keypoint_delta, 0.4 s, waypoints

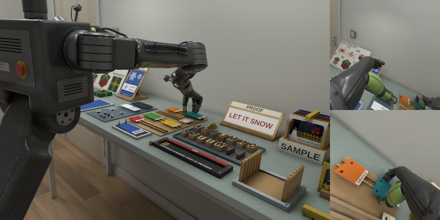R 140 384 1216, 1 100 1, 72 -1 70, 52, tips 15 12 125, 24 80 125, 7 79 125, -10 40 59, -21 40 54. L -261 55 1263, 85 51 8, -6 26 -96, 96, tips 15 12 123, 21 -106 124, 4 -106 125, -13 -107 122, -28 -104 102. Base. Camera 1229, 1 30 96, 100 -4 0

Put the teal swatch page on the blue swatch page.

R465469477510500512489500492t501507499i499497499m500496499r500502499l500501499 L500500500
